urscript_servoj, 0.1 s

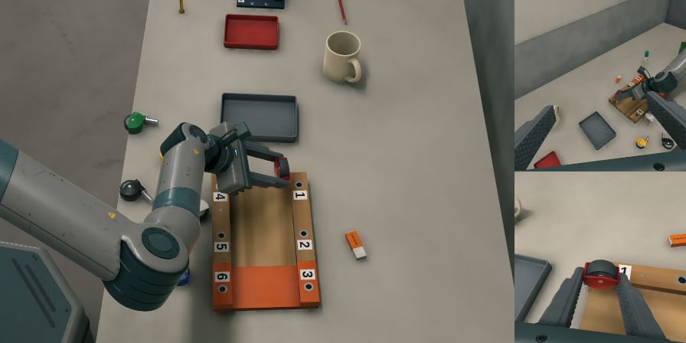R joints 54 61 -87 110 11 -58 -71, 665 -403 86, 73 -14 -67, -41 -87 -26, 46. L joints 74 28 -40 114 -97 77 9, 604 -13 538, 30 -78 -54, -93 -37 1, 128. Torso joints 833. Camera 52 -1121 1392, 36 46 -81, 81 -58 3
servoj([0.9424, 1.0596, -1.5120, 1.9166, 0.1849, -1.0160, -1.2360]) # right
rq_move(164) # right
servoj([1.2951, 0.4963, -0.7068, 1.9912, -1.6916, 1.3453, 0.1657]) # left
rq_move(0) # left
set_torso([0.833])

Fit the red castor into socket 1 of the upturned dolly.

servoj([0.9904, 1.0445, -1.5728, 1.8330, 0.1139, -1.0107, -1.4362]) # right
rq_move(183) # right
